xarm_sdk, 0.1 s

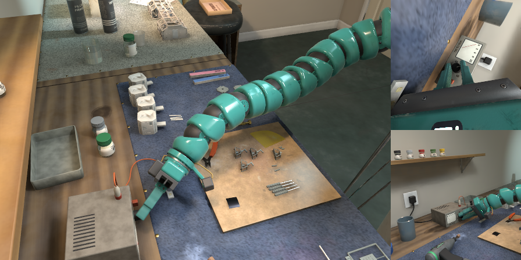R 541 527 34, 18 88 -43, -41 47 79, 22. Camera 251 844 620, 35 -68 -64, -89 -45 0
arm.set_servo_cartesian([540.5, 526.6, 34.3, 118.7, 26.4, -177.9])
arm.set_gripper_position(167)

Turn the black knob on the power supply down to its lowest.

arm.set_servo_cartesian([539.7, 526.7, 33.4, 121.7, 32.3, -179.5])
arm.set_gripper_position(136)
